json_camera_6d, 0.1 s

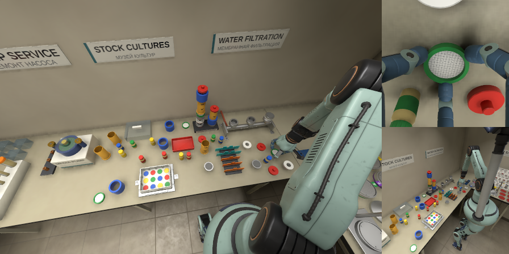R 498 146 824, 0 58 82, -99 -13 10, 45, tips 0 -29 146, 27 16 146, -26 15 146. Base. Head -9 54. Camera 769, 0 -58 -81
{"arm": {"position": [0.498, 0.146, 0.824], "rotation": [-0.165, 0.806, -0.568, -0.986, -0.135, 0.096], "gripper": 0.045, "thumb": [0.000, -0.029, 0.146], "index": [0.027, 0.016, 0.146], "middle": [-0.026, 0.015, 0.146]}, "base": [0.000, 0.000, 0.000], "head": [-0.150, 0.950]}

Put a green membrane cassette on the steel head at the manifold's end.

{"arm": {"position": [0.498, 0.144, 0.822], "rotation": [-0.165, 0.807, -0.568, -0.986, -0.133, 0.097], "gripper": 0.030, "thumb": [0.000, -0.021, 0.144], "index": [0.016, 0.009, 0.142], "middle": [-0.015, 0.009, 0.143]}, "base": [0.000, 0.000, 0.000], "head": [-0.149, 0.950]}
